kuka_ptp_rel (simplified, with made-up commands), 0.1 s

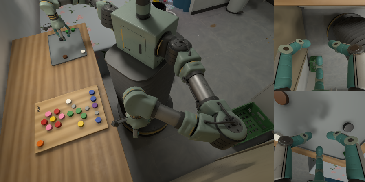R joints 108 115 -98 109 -137 124 -105, 196 -616 861, 0 1 -100, -55 -83 -1, 40, tips 0 -28 146, 24 14 147, -25 14 146. L joints 95 59 -84 131 -121 118 -55, 366 256 914, 0 0 -100, 2 -100 0, 48, tips 0 32 146, 28 -16 147, -27 -16 147. Torso joints 270. Base. Camera 521 420 1574, -37 -37 -85, -66 75 -4

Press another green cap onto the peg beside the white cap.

R: PTP_REL {A1 -1.02, A2 0.35, A3 0.74, A4 -4.45, A5 0.27, A6 -1.01, A7 -5.74}
L: PTP_REL {A1 -0.05, A2 0.00, A3 -0.02, A4 0.00, A5 -0.04, A6 -0.04, A7 0.02}
